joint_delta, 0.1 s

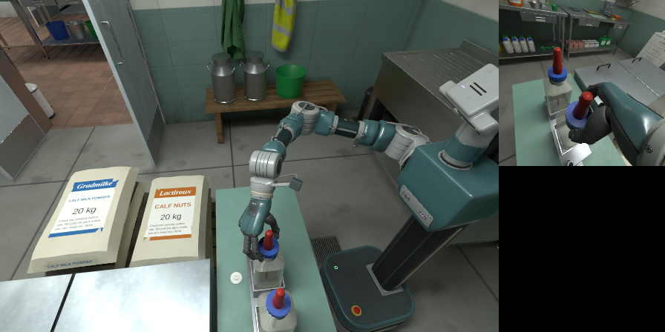R joints 98 32 -86 85 105 -57 23, 592 45 252, -24 32 -92, 80 60 0, 64, tips 15 7 124, 24 86 125, 6 86 125, -10 40 66, -21 39 59. Torso joints 595. Camera 699 354 890, -14 -69 -71, -97 22 -2

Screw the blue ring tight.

R437422604336602338187501t500500500i500501500m500500500r500500500l500500500
